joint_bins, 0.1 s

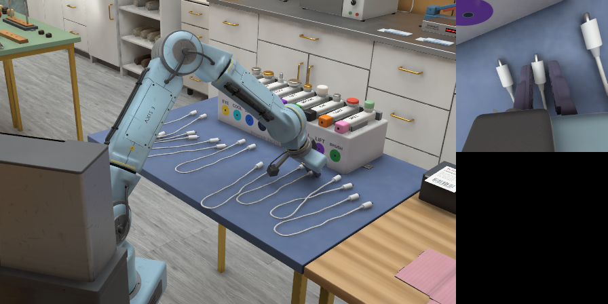R joints 17 37 -39 104 61 30 -68, 502 -412 15, 42 -34 -84, -65 -76 -1, 19. Torso joints 343. Camera -834 -489 706, 88 20 -44, 24 -97 2

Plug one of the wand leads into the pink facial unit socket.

128 128 128 128 128 128 128 3 128
